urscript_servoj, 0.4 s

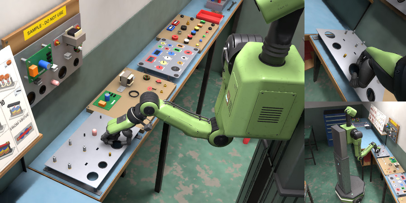R joints -3 -2 121 -80 -3, 451 -144 16, 1 0 -100, 100 4 1, 16, tips 17 25 106, 18 69 107, 6 44 74, -10 40 66. Torso joints 721. Base. Camera 394 805 1011, -5 -77 -63, -100 0 8
servoj([-0.0506, -0.0304, 2.1094, -1.4021, -0.0502])
rq_move(213)
set_thumb([0.017, 0.025, 0.106])
set_index([0.018, 0.069, 0.107])
set_middle([0.006, 0.044, 0.074])
set_ring([-0.010, 0.040, 0.066])
set_torso([0.721])
set_base([0.000, 0.000, 0.0000])

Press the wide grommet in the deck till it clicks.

servoj([-0.0605, -0.0270, 2.0595, -1.3542, -0.0487])
rq_move(211)
set_thumb([0.018, 0.025, 0.106])
set_index([0.017, 0.069, 0.108])
set_ring([-0.010, 0.040, 0.065])
set_base([0.000, 0.000, 0.0005])
